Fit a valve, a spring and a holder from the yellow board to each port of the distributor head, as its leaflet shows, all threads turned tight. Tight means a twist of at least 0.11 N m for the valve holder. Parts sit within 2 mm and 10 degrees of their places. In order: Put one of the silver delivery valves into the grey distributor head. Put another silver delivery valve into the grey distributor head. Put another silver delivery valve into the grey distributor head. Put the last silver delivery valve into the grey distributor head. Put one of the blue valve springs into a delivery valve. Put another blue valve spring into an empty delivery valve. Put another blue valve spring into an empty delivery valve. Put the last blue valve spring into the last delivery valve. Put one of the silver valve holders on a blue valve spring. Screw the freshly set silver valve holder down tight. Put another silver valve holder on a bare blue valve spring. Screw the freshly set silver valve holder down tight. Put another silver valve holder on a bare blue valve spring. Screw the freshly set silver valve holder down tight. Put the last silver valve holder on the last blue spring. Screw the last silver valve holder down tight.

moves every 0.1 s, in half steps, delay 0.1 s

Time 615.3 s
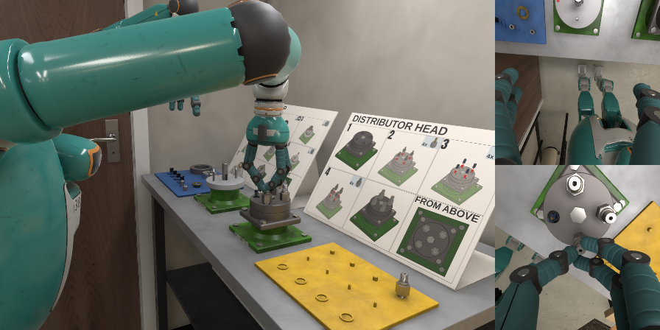C514 R512558436499600500590500456000t500493645i512511646m488501644e500491363 L461521484500600500548501412126t500575645i512426647m488426647e398483519

R501500502498622501500e494484509
R502500500498604501500
R500500498500558500500
R500500498500520500500
hold
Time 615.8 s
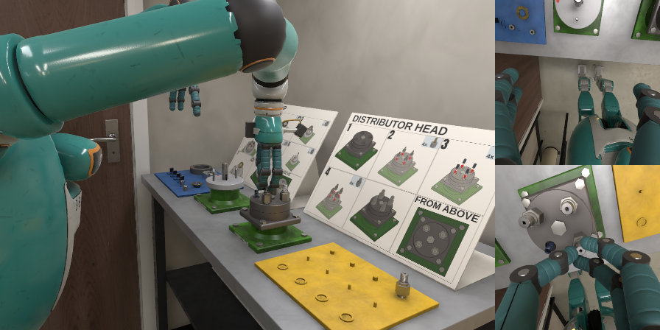C514 R512558437500600500521500402000t500493645i512511646m488501644e499488364 L461522484500600500548501412126t500575645i512426647m488426647e398483519

hold
R500500500500500500500
hold
hold
hold
R500500500
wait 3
Rt500510496i500490497
Rt500504499i500496499m500499500
Rt500499500i500501500m500501500
Rt500498500i500502500m500502500
Rt500497500i500503500m500504500
Rt500496499i500504499m500505500
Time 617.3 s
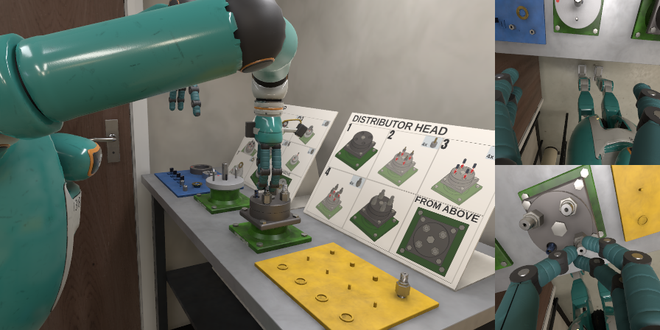C514 R512558437500600500520500402000t500491645i512513647m488502644e499488365 L461522484500600500548501412126t500575645i512426647m488426647e398483519

Rt500492500i500506500m500509502
Rt500494500m500509502
Ri500501500m500508502
Ri500497500
R500500500500494500500t500499500m500503501
